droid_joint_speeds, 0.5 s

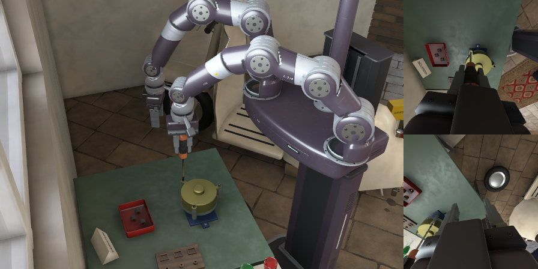R joints 41 15 54 81 0 30 0, 340 -430 201, 0 0 -100, -66 -76 0, 60. L joints -50 42 21 67 0 49 -67, 380 -192 250, 0 -1 -100, -90 44 -1, 30. Torso joints 841. Base. Camera 979 790 1246, -44 -64 -63, -83 56 0

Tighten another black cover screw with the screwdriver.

[0.00, 0.00, 0.00, 0.00, 0.00, 0.00, 0.00, 0.37, 0.00, 0.02, -0.01, -0.02, 0.00, 0.02, 2.23, 0.78, 0.000, 0.000, 0.000, 0.000]
